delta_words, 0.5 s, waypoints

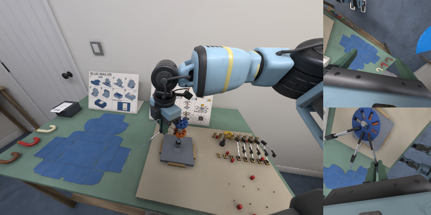R 8 307 283, -1 100 -2, 57 -1 -82, 8. L -513 65 76, 0 100 0, -98 0 -21, 110. Base. Head -12 36. Camera 1356, 0 59 81, 100 0 0

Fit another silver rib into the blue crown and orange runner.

R left 10 down 4 near 6 tipright 1 close 8 L right 1 away 1 tipaway 0 B500500500
